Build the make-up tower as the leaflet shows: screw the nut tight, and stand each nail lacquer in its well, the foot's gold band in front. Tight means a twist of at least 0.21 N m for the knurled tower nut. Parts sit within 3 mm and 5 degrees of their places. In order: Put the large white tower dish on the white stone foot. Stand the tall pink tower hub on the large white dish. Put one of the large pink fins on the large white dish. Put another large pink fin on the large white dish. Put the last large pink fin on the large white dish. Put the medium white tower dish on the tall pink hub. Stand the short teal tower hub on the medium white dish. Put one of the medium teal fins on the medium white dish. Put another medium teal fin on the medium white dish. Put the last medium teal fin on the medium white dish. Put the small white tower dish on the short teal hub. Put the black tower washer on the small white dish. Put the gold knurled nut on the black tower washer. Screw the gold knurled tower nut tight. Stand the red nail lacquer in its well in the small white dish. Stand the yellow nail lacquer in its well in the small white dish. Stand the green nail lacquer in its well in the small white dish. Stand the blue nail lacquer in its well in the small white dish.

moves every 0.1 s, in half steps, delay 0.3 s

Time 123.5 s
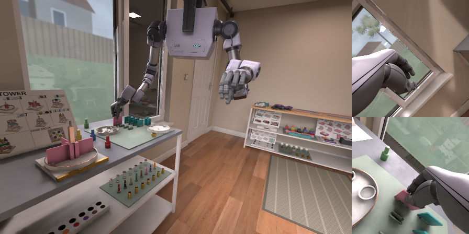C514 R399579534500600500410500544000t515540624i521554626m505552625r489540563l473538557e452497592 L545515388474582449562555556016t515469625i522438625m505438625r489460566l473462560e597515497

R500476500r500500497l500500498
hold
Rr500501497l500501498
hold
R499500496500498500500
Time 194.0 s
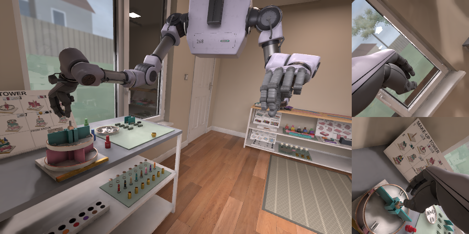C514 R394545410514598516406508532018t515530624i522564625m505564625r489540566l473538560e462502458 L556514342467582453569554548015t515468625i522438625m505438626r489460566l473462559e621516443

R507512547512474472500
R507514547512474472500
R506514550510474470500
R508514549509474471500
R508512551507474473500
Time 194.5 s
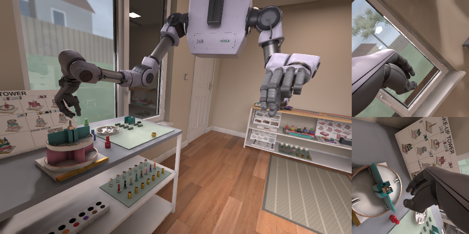C514 R397548422532589531405530512018t515530624i522564625m505564625r489540566l473538560e458503466 L556514342467582453569554548015t515468625i522438625m505438626r489460566l473462559e621516443

R509512550506474474500
R509514550504472472500
R508514549504472472500
R509514550502474472500
R509514553500474473500
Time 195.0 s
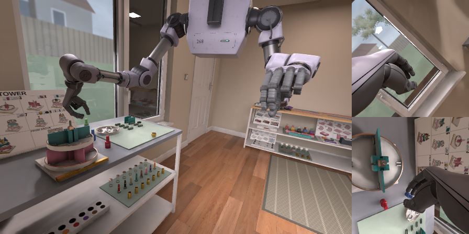C514 R399551436544577546415552494018t515530624i522564625m505564625r489540566l473538560e453505476 L556514342467582453569554548015t515468625i522438625m505438626r489460566l473462559e621516443

R510514555500472473500
R512514553500472473500
R510514552497472472500
R510514555496472474500
R510514555496472474500
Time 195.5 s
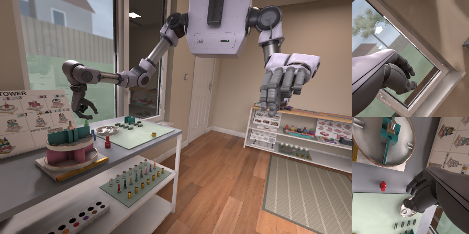C514 R402554450548565559434571475018t515530624i522564625m505564625r489540566l473538560e450505487 L556514342467582454569554548015t515468625i522438625m505438626r489460566l473462559e621516443

R513514555494472475500
R513514555492472476500
R512514558491472474500
R512514558491474474500
R512514558490474475500
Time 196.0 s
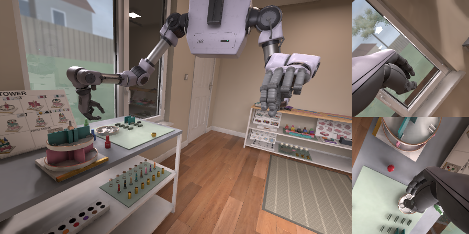C514 R405558464545557569461582458018t515530624i522564625m505564625r489540566l473538560e446503501 L556514342467582453569554548015t515468625i522438625m505438626r489460566l473462559e621516443

R514514559487472475500
R514512559485472476500
R512512561485472476500
R514512559485472479500
R514514559483474480500
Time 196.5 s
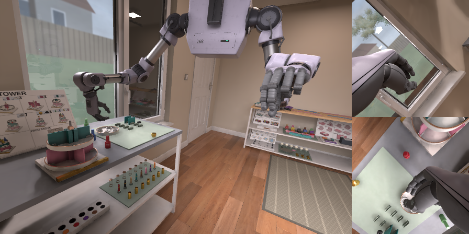C514 R408561479539554575492583444018t515530624i522564625m505564625r489540566l473538560e443498516 L556514342467582454569554548015t515468625i522438625m505438626r489460566l473462559e621516443

R513514562482474479500
R513512562482474479500
R513512562480472480500
R513512562479474481500
R513512562477474482500
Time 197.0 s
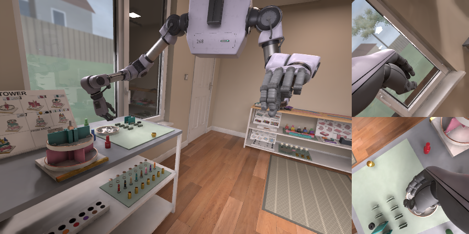C514 R411565495531558575522572435018t515530624i522564625m505564625r489540566l473538560e440490530 L556514342467582454569554548015t515468625i522438625m505438626r489460566l473462559e621516443

R513510562477474482500
R514512564475476483500
R513512565477476485500
R512512568475474486500
R514512567474474484500
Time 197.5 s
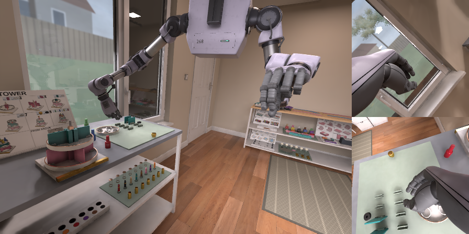C514 R415568510524568570549553431018t515530624i522564625m505564625r489540566l473538560e437479541 L556514342467582454569554548015t515468625i522438625m505438626r489460566l473462559e621516443

R515512568472476486500
R513512569473476487500
R512512568472476488500
R512512568472476488500
R513512569470478490500
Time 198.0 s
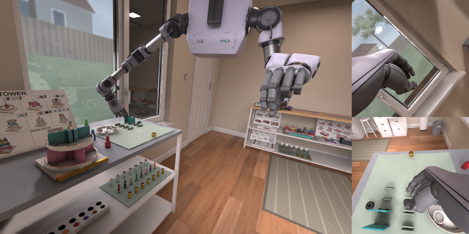C514 R418572527519580557570530435018t515530624i522564625m505564625r489540566l473538560e435469547 L556514342467582453569554548015t515468625i522438625m505438626r489460566l473462559e621516443

R514512567470478490500
R514512567470478490500
R512512561473478490500
R509510550479482491500
R505506531
